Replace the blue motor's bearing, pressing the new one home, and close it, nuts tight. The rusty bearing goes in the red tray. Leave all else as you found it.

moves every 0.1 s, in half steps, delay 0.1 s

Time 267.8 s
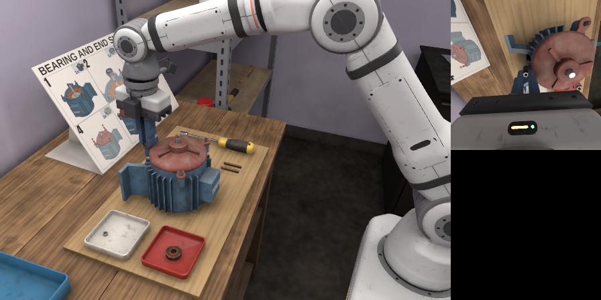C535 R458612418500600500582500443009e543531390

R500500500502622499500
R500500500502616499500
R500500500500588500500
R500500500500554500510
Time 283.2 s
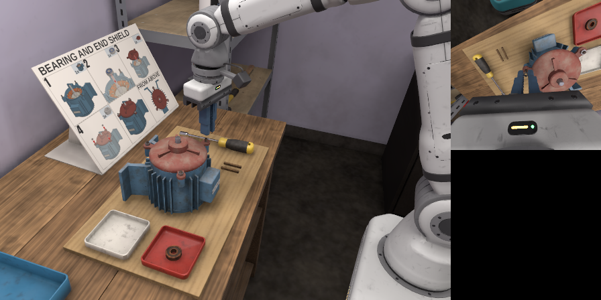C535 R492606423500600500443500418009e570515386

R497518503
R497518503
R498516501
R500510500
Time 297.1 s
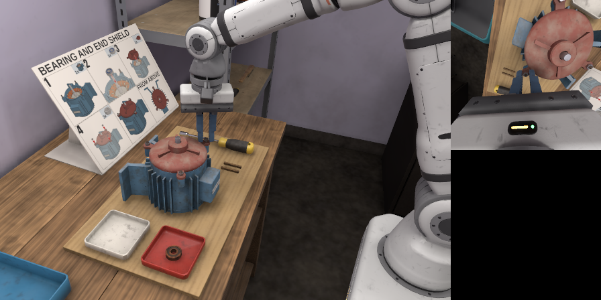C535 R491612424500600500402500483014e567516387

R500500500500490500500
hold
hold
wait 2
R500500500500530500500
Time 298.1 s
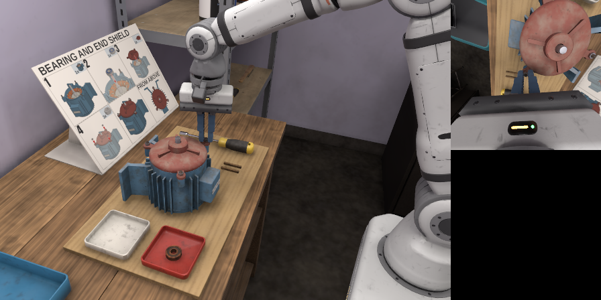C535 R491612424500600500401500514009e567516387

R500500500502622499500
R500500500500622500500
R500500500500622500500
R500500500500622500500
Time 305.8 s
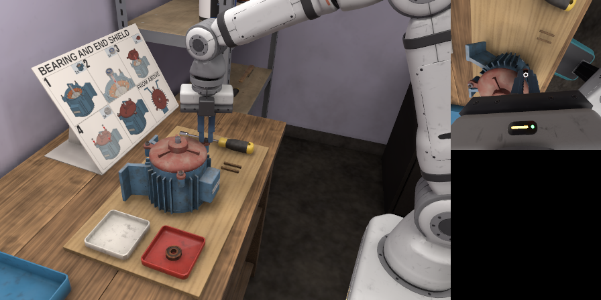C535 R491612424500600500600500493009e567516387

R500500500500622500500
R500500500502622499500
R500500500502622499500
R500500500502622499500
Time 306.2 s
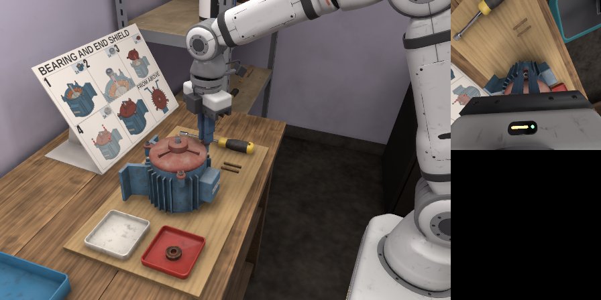C535 R491612424500600500558500419009e567516387

R500500500500616500500
R500500500500588500500
R500500500500554500510
R500500500500524500505
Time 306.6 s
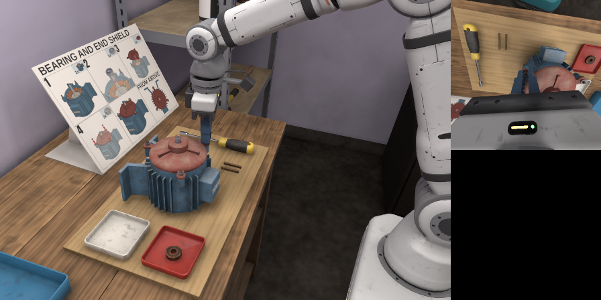C535 R491612424500600500484500401009e567516387

R500500500500508500500
hold
R500500500500494500500
R500500500500470500500
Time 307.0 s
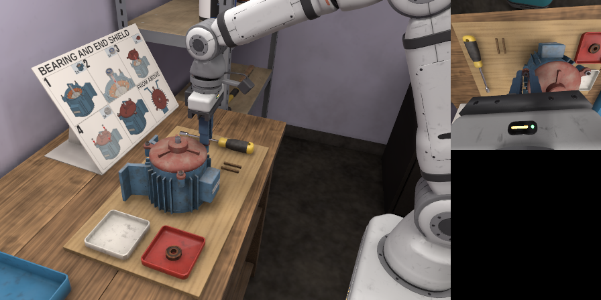C535 R491612424500600500473500404014e567516387

R500498500500440500500
R500498500500410500500
R502498499500390500500
R502500499498382501500
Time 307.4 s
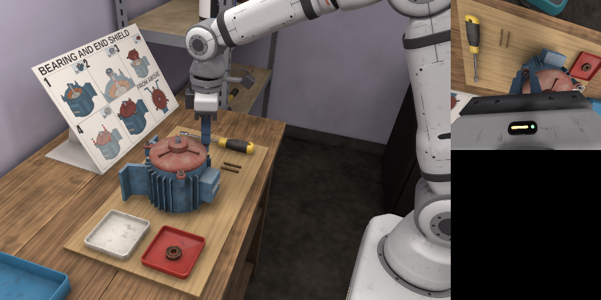C535 R491612424500600500512500401014e567516387

R500500500498378501500
R500500500498378501500
R500500500500378500500
R500500500500378500500
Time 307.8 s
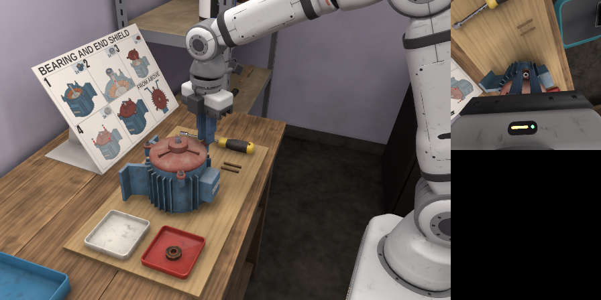C535 R491612424500600500583500445014e567516387

R500500500498378501500
R500500500498378501500
R500498500498378501500
R500498500500378500500
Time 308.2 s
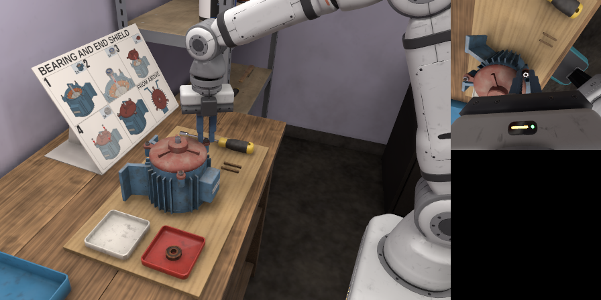C535 R491612424500600500596500529014e567516387

R500500500500378500500
R500500500498378501500
R500500500498378501500
R500500500498378501500
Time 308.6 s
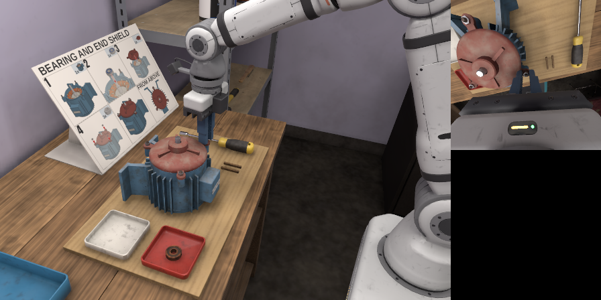C535 R491612424500600500539500592014e567516387

R502500499500378500500
R502498499500378500500
R500498500500378500500
R500500500498378501500
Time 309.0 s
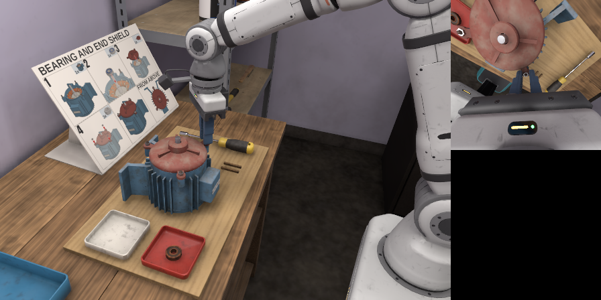C535 R491612424500600500454500589014e567516387

R500500500498378501500
R500500500498378501500
R500498500501384502500
R500500500501414502500
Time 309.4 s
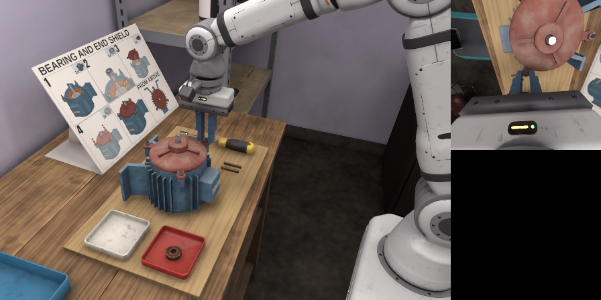C535 R491612424500600500402500521014e567516387

R500500500500448500486
R500500500500474500500
hold
hold
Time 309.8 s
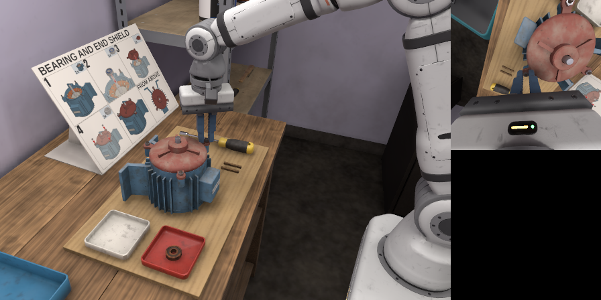C535 R491612424500600500403500476010e567516387

hold
hold
hold
R500498500500528500500
R500498500500562500500
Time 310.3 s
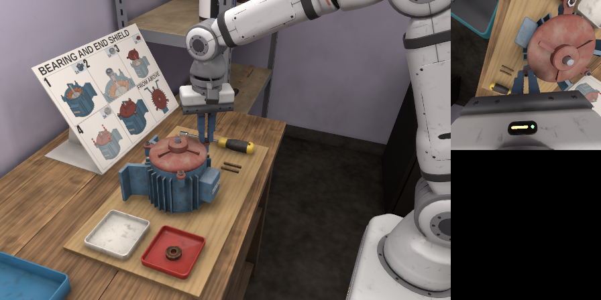C535 R491612424500600500403500477009e567516387

R500498500500592500500
R500498500500610500500
R500498500500620500500
R500498500499622498500
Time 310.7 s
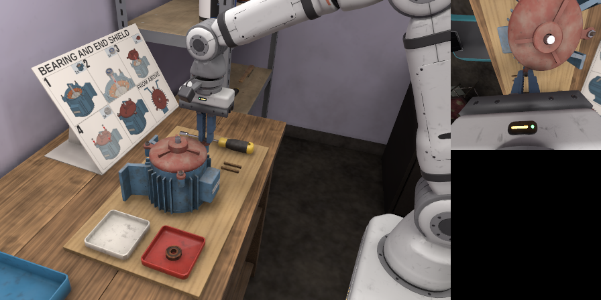C535 R491612424499600500410499544009e568516387

R500498500501622498500
R500498500501622498500
R500498500502622499500
R500498500500622500500
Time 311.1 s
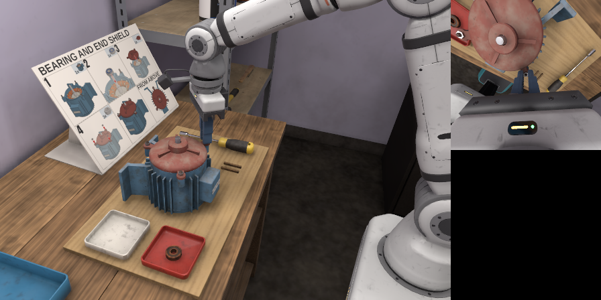C535 R491612424500600500477500597009e567516387

R500498500500622500500
R500498500502622499500
R500498500502622499500
R500500500502622499500
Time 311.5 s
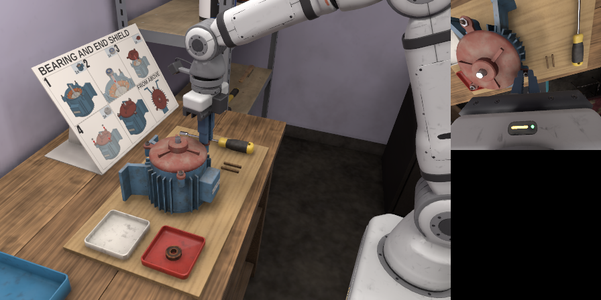C535 R491612424500600500560500580009e567516387

R500498500500622500500
R500498500502622499500
R500498500502622499500
R500500500502622499500
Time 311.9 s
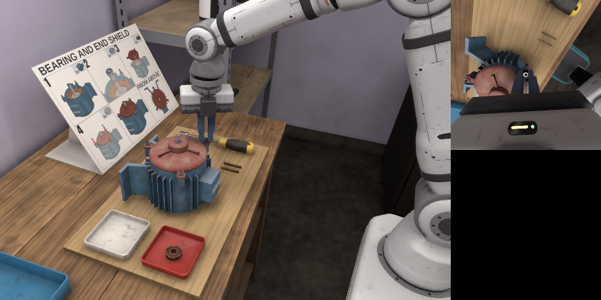C535 R491612424500600500600500504009e567516388

R500500500502622499500
R500500500502622499500
R500500500502622499500
R500498500502622499500
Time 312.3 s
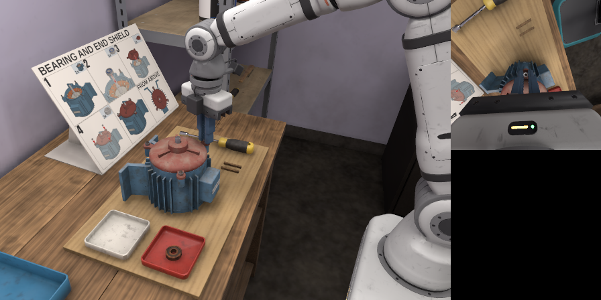C535 R491612424500600500567500426009e567516387

R500498500502622499500
R500498500500616500500
R500498500501588502500
R500498500500554500510
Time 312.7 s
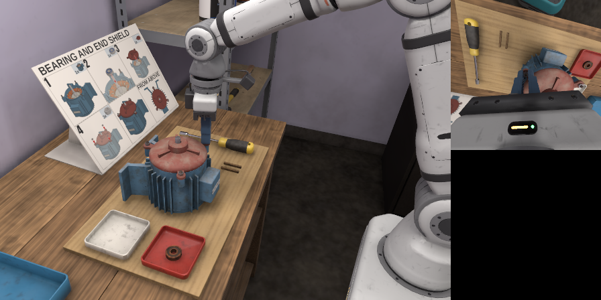C535 R491612424500600500489500401009e567516388

R500498500502524499505
hold
hold
R499500498498496501500
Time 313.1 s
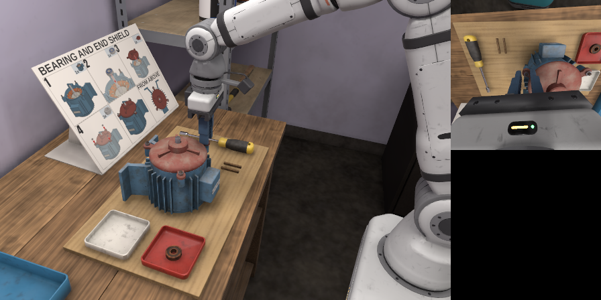C535 R491612424500600500473500404014e567516387

R502500499498472501500
R502500499500440500500
R500500500500410500500
R500500500498390501500
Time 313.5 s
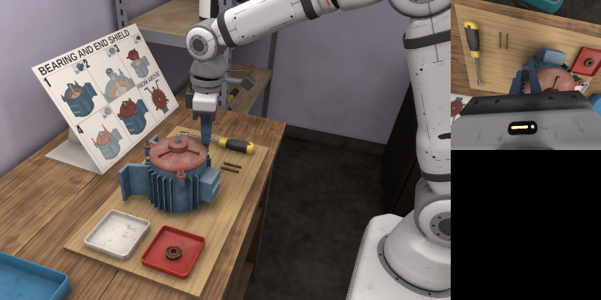C535 R491612423500600500501500400014e567516387

R500500500498380501500
R500500500498378501500
R500500500500378500500
R500500500498378501500
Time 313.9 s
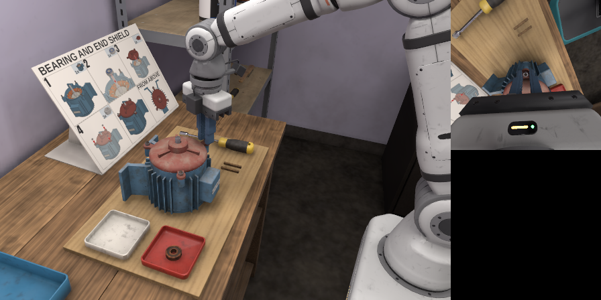C535 R491612424500600500576500436014e567516387

R501498498498378501500
R500498500498378501500
R500500500498378501500
R500500500498378501500
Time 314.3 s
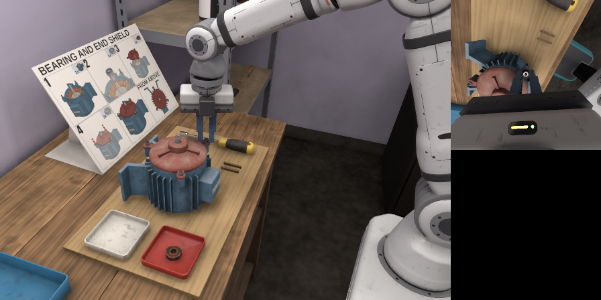C535 R491612424500600500598500518014e567516387

R500500500500378500500
R500498500501378502500
R500500500498378501500
R502500499498378501500
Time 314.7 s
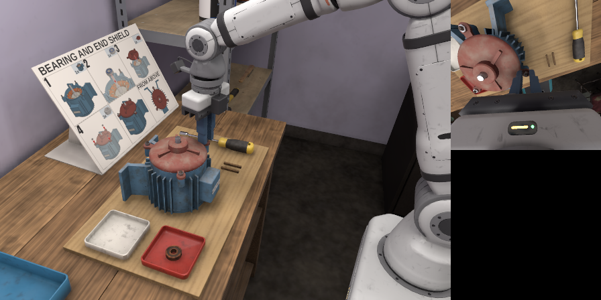C535 R491612423500600500549500587014e567516387

R500500500500378500500
R500498500500378500500
R500498500498378501500
R500500500498378501500
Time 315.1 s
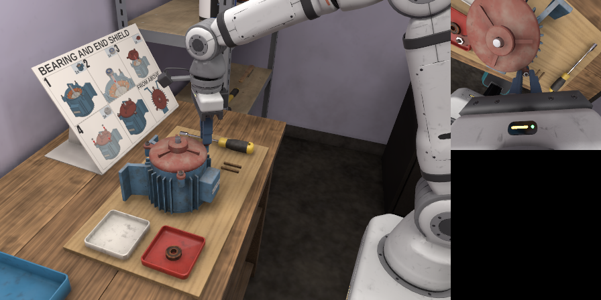C535 R491612423500600500464500593014e567516387

R500500500498378501500
R500500500500378500500
R500500500501378502500
R502498499499384502500
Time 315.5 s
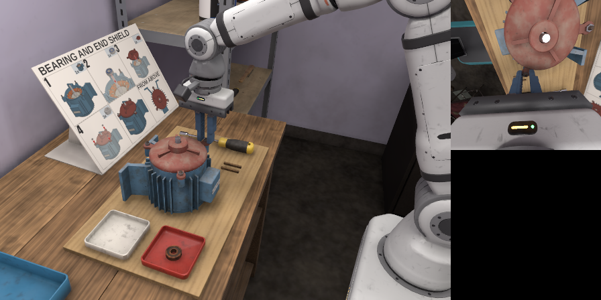C535 R491612424500600500405500531014e567516388

R502498499498414501500
R500500500500448500486
R500500500500474500500
R500500500
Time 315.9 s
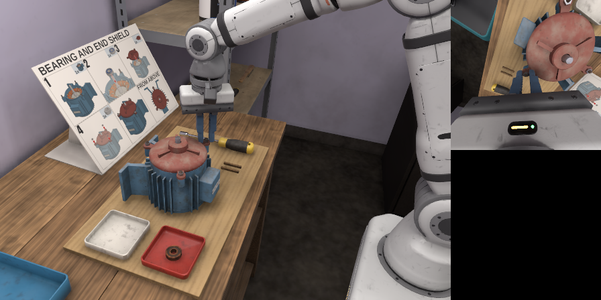C535 R491612424500600500403500477014e567516387

R500500500500498500500
hold
hold
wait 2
R500500500500530500500
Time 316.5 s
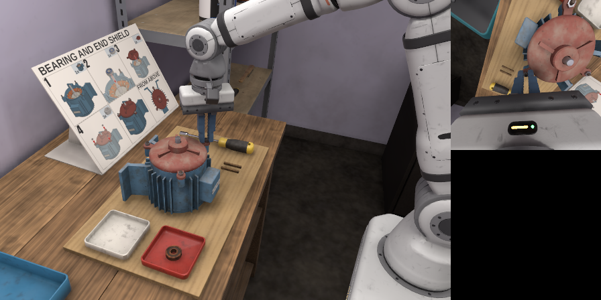C535 R491612424500600500403500475009e567516387

R500500500500562500500
R500500500502592499500
R500500500502610499500
R500500500502620499500
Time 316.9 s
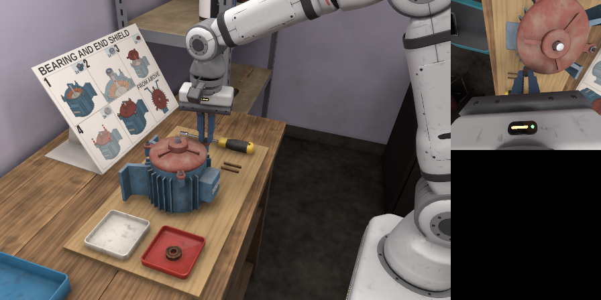C535 R491612423500600500403500524009e567516387

R500500500500622500500
R500500500500622500500
R502500499500622500500
R502500499501622498500
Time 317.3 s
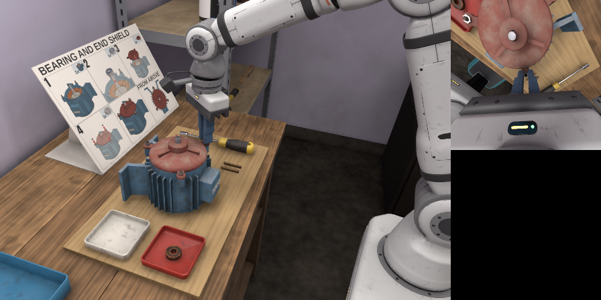C535 R491612424500600500456500590009e567516387

R502500499501622498500
R502500499500622500500
R502500499500622500500
R502500499500622500500
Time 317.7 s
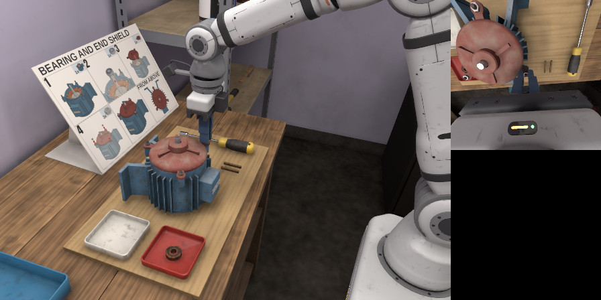C535 R491612424500600500542500591009e567516387

R502500499499622498500
R502500499499622498500
R501500498502622499500
R501500498502622499500
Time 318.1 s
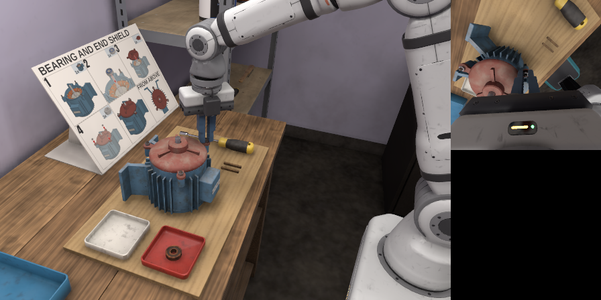C535 R491612424500600500597500526009e567516388

R499500498500622500500
R499500498500622500500
R499500498500622500500
R499500498500622500500
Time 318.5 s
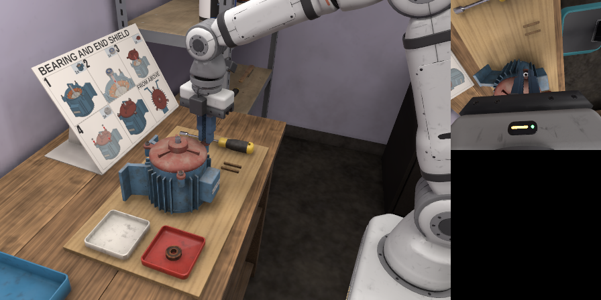C535 R491612424500600500581500442009e567516387

R499500498500622500500
R499500498500622500500
R500500500502616499500
R500500500502588499500
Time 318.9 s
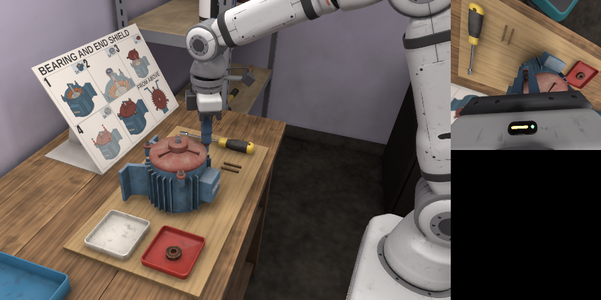C535 R491612424500600500508500400009e567516387

R500500500500554500500
R500500500500526500500
R500500500500510500500
hold
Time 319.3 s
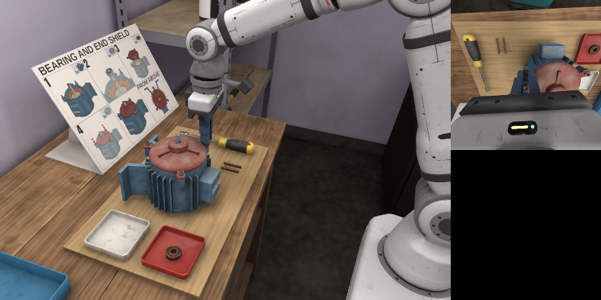C535 R491612424500600500473500404010e567516387

hold
R500500500500500500510
R500500500500500500504
hold
R499498498
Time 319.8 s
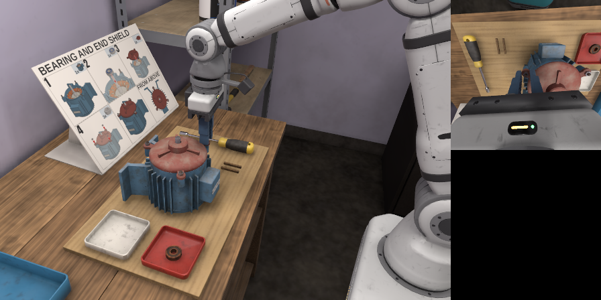C535 R491612424500600500473500404019e567516387

hold
hold
hold
hold
R500486500
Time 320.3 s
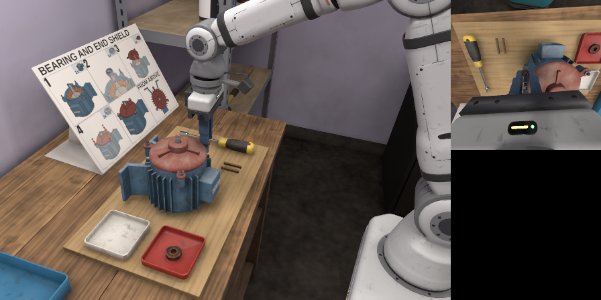C535 R491612424500600500473500404014e567516387

R500472500
R500454500
R500442500500492500540
R504432499500464500540
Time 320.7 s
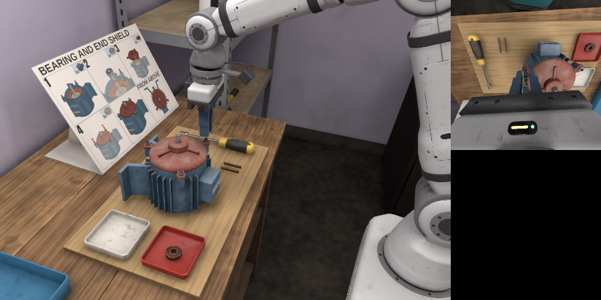C535 R491605424500600500473500404014e569515387

R508430498500432500540
R513432496498406501540
R517434495498390501540
R523436491498384501540
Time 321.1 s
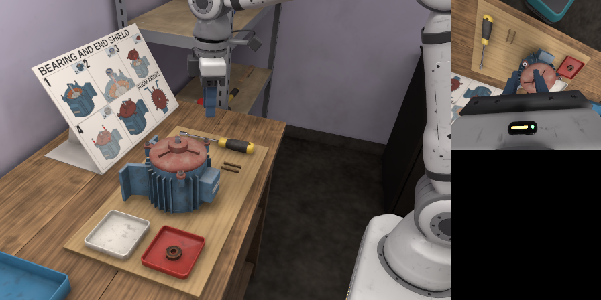C535 R493591423500600500526500403036e574513384

R528440490500382500540
R536454488500384500535
R540470487500388500500
R530498489499412498500
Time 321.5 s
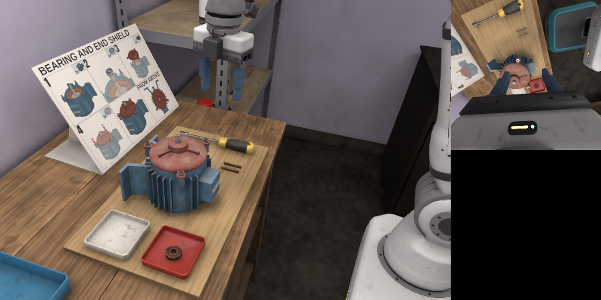C535 R499580421499600500589501455072e581511381

R517518493499442498500
R506520498498472499500
R502506499498490501500
hold
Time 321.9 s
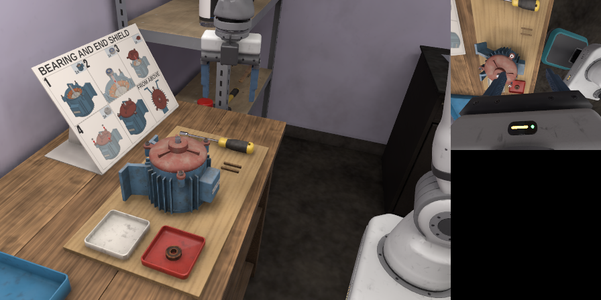C535 R503582419500600500599500490085e585510379

hold
hold
hold
hold
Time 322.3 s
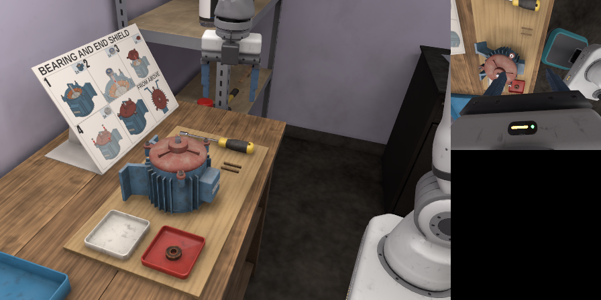C535 R503582419500600500600500490085e585510379

hold
hold
hold
hold
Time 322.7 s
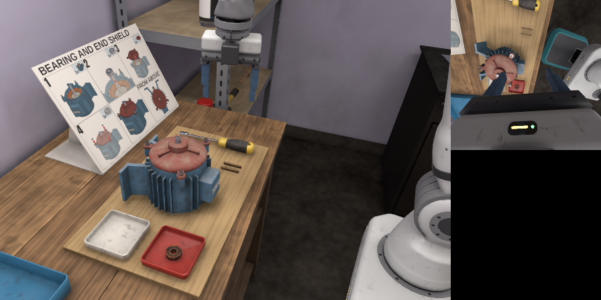C535 R503582419500600500600500490085e585510379

done
